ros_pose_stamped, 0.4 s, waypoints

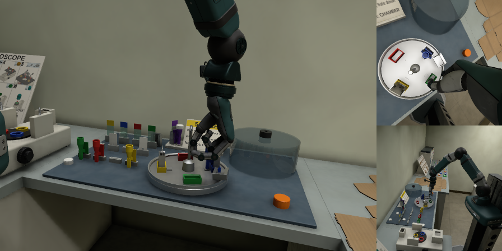R 369 -356 100, 1 65 -76, -9 -75 -65, 0, tips 38 49 119, 20 42 64, 5 45 117. Base. Camera -186 -270 313, 96 -12 -26, -10 -99 7
pose: {position: {x: 0.3695, y: -0.3560, z: 0.1002}, orientation: {x: -0.937, y: 0.045, z: 0.012, w: 0.347}}
gripper: {position: 0.0000}
thumb: {thumb_x: 0.0377, thumb_y: 0.0486, thumb_z: 0.1189}
index: {index_x: 0.0205, index_y: 0.0422, index_z: 0.0636}
middle: {middle_x: 0.0051, middle_y: 0.0451, middle_z: 0.1170}
base: {forward: 0.0000, left: 0.0000, turn_left: 0.000}

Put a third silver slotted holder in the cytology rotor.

pose: {position: {x: 0.3697, y: -0.3540, z: 0.1102}, orientation: {x: -0.937, y: 0.024, z: 0.020, w: 0.347}}
gripper: {position: 0.0006}
thumb: {thumb_x: 0.0372, thumb_y: 0.0503, thumb_z: 0.1184}
index: {index_x: 0.0205, index_y: 0.0421, index_z: 0.0637}
middle: {middle_x: 0.0049, middle_y: 0.0442, middle_z: 0.1158}
base: {forward: -0.0001, left: 0.0000, turn_left: 0.000}
